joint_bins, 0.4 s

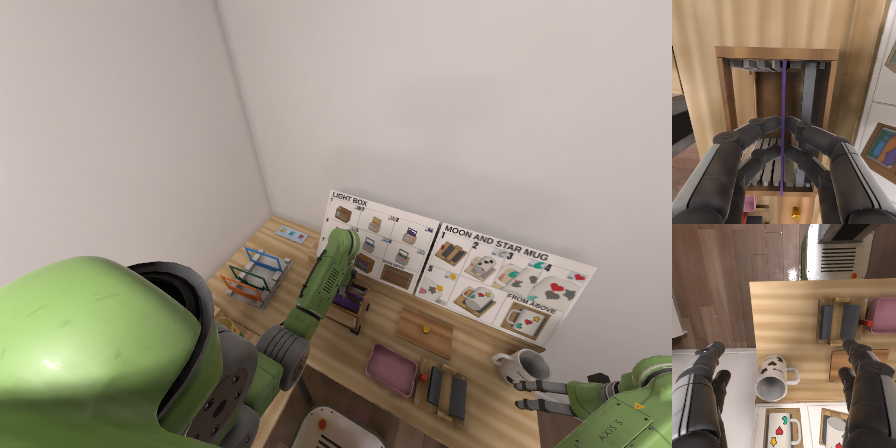R joints 34 -38 86 66 117 151 -7, 364 -385 1043, 0 0 -100, 0 100 0, 126, tips 18 -74 147, 18 74 147, -18 74 147, -18 -74 147. L joints -1 -15 58 62 131 132 -48, 479 194 947, -1 1 -100, 100 0 -1, 1, tips 18 7 146, 18 -10 146, -18 -10 146, -18 7 146. Torso joints 836. Base. Head 26 45. Camera 106 35 1685, 63 31 -71, 43 -90 0

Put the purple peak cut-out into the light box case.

128 128 128 128 128 128 128 255 128 128 128 128 128 128 128 128 128 128 128 128 143 111 157 130 111 152 97 31 128 136 128 128 121 128 128 120 128 128 136 128 128 128 128 128 128 128
